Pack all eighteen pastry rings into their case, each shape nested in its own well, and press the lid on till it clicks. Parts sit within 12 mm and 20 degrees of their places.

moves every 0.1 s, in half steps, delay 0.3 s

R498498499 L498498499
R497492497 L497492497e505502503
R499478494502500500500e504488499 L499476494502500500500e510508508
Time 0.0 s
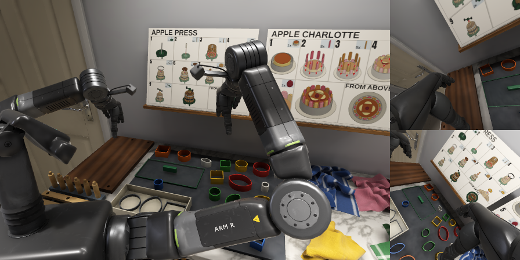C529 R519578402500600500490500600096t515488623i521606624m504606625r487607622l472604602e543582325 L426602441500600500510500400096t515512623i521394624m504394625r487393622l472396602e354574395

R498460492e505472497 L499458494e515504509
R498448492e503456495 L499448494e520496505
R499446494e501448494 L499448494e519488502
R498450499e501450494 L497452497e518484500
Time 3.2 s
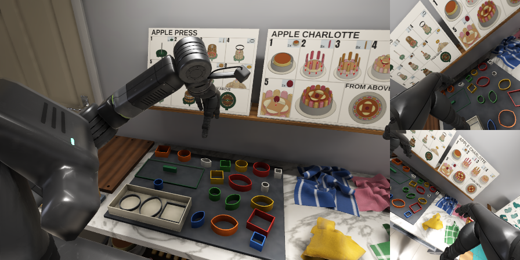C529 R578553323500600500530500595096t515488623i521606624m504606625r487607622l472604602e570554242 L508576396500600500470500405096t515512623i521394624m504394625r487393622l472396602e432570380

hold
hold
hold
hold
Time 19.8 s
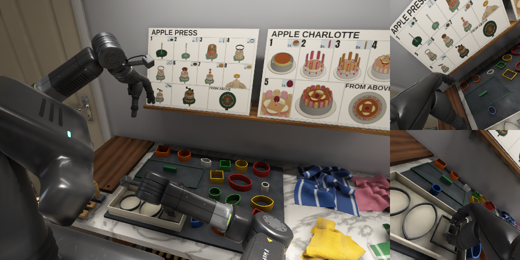C529 R477651391503600506535493593025t516525625i523565626m506566626r490543556l478542551e539627341 L455577429500600500470500405096t515512623i523394624m506394625r490460566l479461560e381566385

R501480498t500496500r500498506l500500503
R502468500r500499504l500499504e500478510
R500456502t500500499i501501500r501497504l501497504e504460517
R504452509502500500500t500501499i501500499r500499505l501498504e509444520
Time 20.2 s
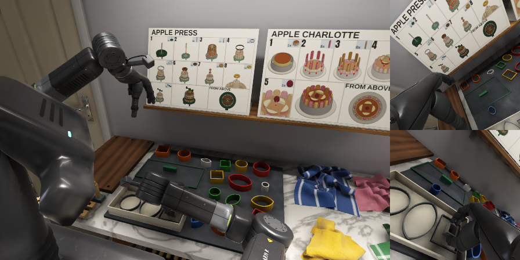C529 R477650391503600506535494593036t515521625i523571626m506571626r490541558l478541552e539626341 L455577429500600500470500405096t515512623i523394624m506394625r490460566l479461560e381566385

R515458529502502500500l501499504e516436517
R527466551r500501503e517446510
R536476571502502500500e514462505
R542484587504502499500r500500501
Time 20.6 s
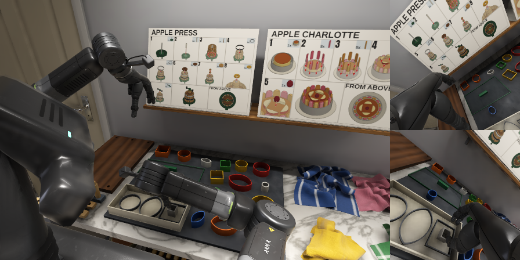C529 R478641394503600507536492593036t515521624i524572625m506572626r490540564l478539558e541616345 L455577429500600500470500405096t515512623i523394624m506394625r490460566l479461560e381566385

R545490592504504499500
R545492592504504499500
R543494590504502499500
R543496590506502499500e486484510
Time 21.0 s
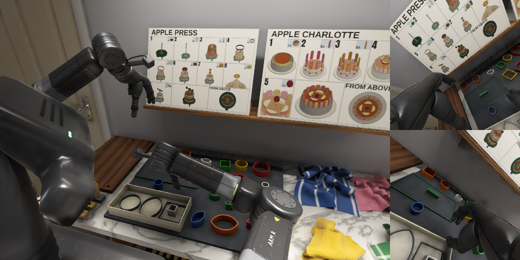C529 R487638412504600508538491592036t515521624i524572625m506572626r490540566l479539559e543610346 L455577430500600500470500405096t515512623i523394624m506394625r490460566l479461560e381566385

R545500592506504499500e481484513
R545502592e469486518
R545506592504504499500e461490518
R543506590506504499500e453486520
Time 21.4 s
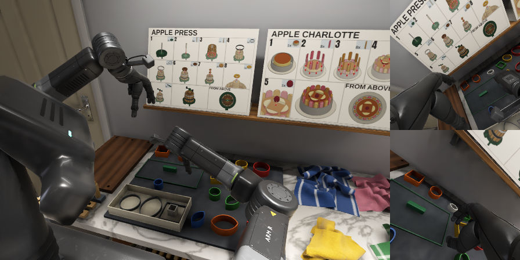C529 R496637432505599510540489591036t515521624i524572625m506572626r490540566l479539559e540606348 L455577429500600500470500405096t515512623i523394624m506394625r490460566l479461560e381566385

R538512577506502499500
R530514563
R521518542504502499500
R512522522
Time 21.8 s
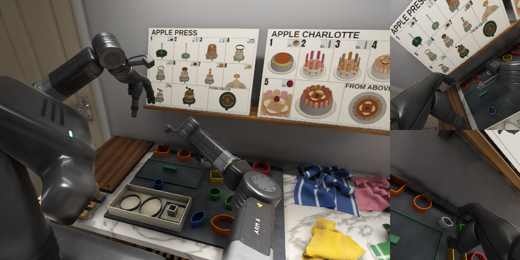C529 R504639449505599511542488590036t515521624i524572625m506572626r490540566l479539559e533604352 L455577430500600500470500405096t515512623i523394624m506394625r490460566l479461560e381566385

R504520507
R502512501
R502506500
R501502498
